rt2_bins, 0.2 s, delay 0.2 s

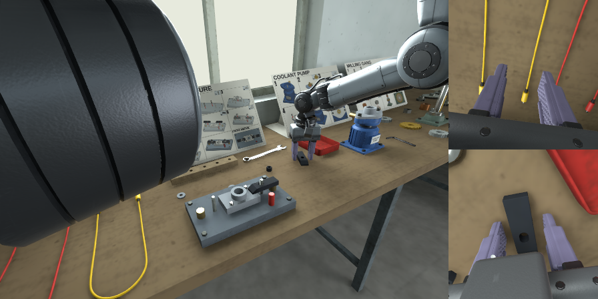R 304 -335 16, 0 0 -100, -47 -89 0, 48. L 251 330 155, 0 0 -100, 0 100 0, 40. Base. Camera -206 190 414, 82 -34 -46, -42 -91 -7

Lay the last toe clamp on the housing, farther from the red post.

0 128 128 128 128 128 128 255 128 128 128 128 128 128 148 128 128 128
